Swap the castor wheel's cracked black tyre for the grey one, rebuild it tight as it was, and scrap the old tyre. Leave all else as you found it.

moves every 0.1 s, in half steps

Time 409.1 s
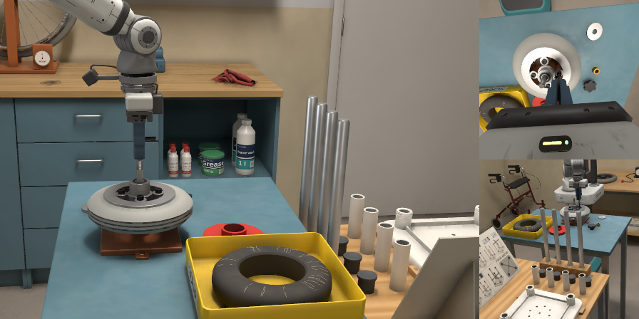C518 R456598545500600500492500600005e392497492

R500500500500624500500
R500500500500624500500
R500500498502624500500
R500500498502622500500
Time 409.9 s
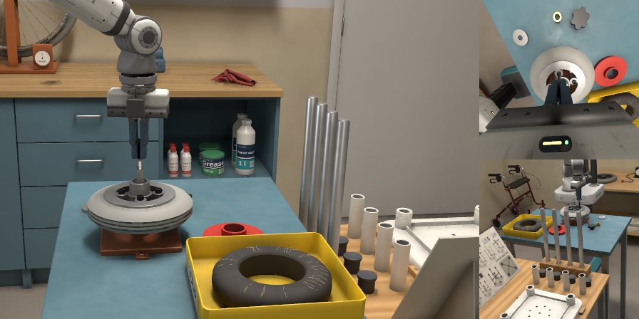C518 R456598545500600500599500490005e392497492

R500498498500616500500
R500492500500574500500
R500486498500522500500
R500486500500458500500
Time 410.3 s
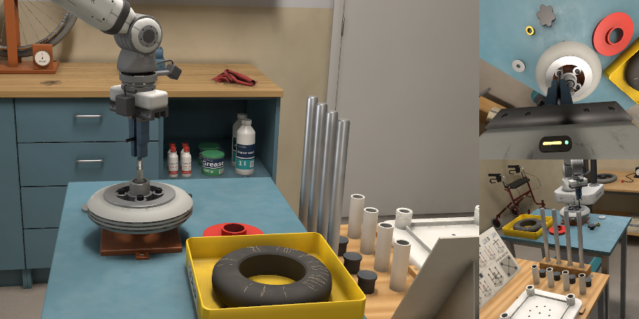C518 R456597545500600500580500440005e392497492

R500494500500406500500
R498500500500382500500
R498500500500378500500
R500500500500376498500
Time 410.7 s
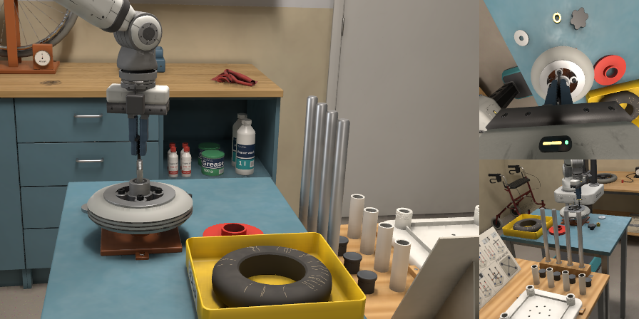C518 R456596545500600500599500510005e391497492

R500500500500376498500
R500500500500376500500
R500498500500378500500
R500500500500378500500
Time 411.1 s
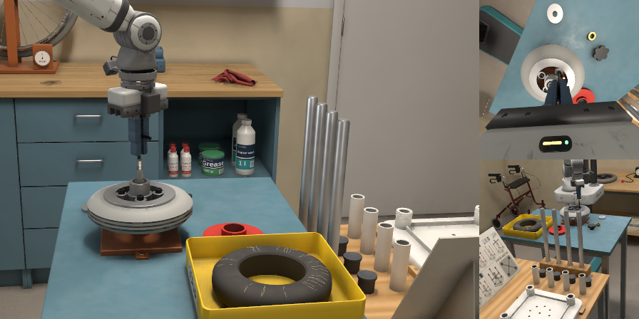C518 R456596545500600500555500583005e391497492

R500500498498376500500
R500500498498376500500
R500500500500376500500
R500498500500376500500
